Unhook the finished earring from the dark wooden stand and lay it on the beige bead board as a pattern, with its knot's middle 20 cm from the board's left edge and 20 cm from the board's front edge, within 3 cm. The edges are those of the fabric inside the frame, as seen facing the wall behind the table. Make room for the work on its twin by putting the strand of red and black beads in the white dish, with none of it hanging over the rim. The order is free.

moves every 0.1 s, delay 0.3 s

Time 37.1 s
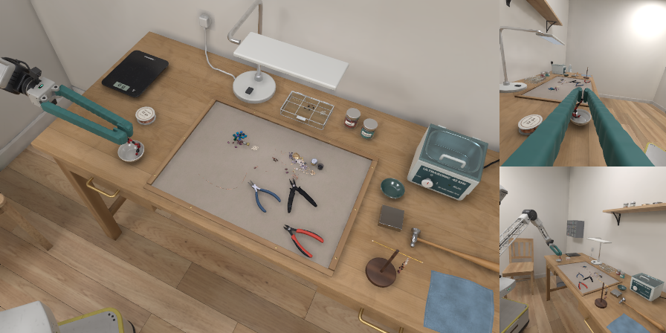C555 R403733436590517459458500409004e319620394

R500516499
R500514500
R500511500
R500506500
hold
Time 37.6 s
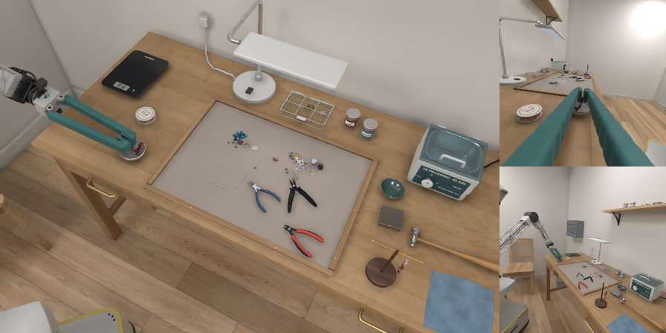C555 R403743436590517459458500409004e318625399

hold
hold
hold
R500500499500500500518
hold
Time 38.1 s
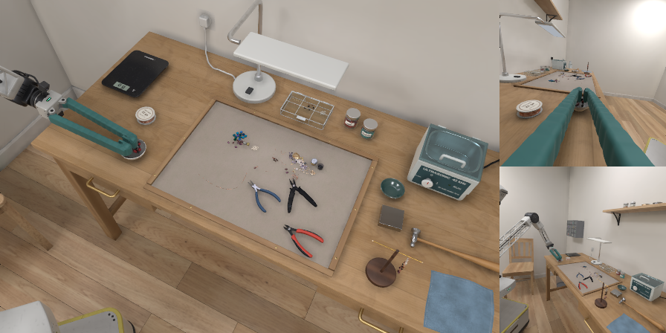C555 R403746436590517459458500409004e318626400

hold
R500500500
hold
hold
hold
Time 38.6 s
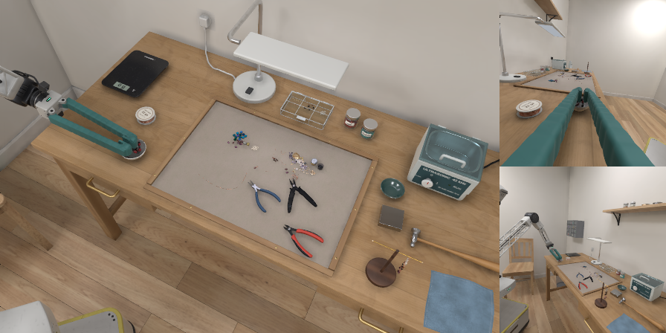C555 R403746436590518459458500409009e318626400

hold
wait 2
R500491500
R501482499500500500522
R505472497501500501500
R512467495501500502500
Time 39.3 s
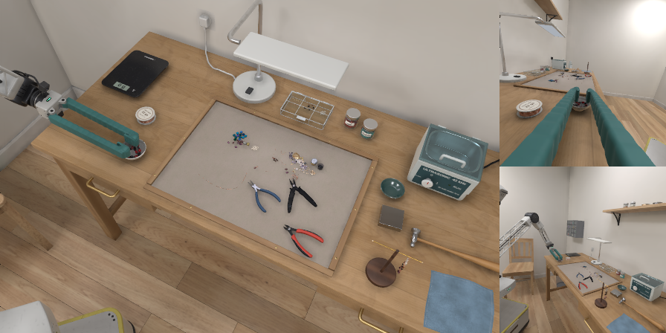C555 R403746436590518459458500409024e318626400

R525468489502500505500
R538476485503500507500
R547482480504500508500
R550486479505500509500
R551487478505500510500
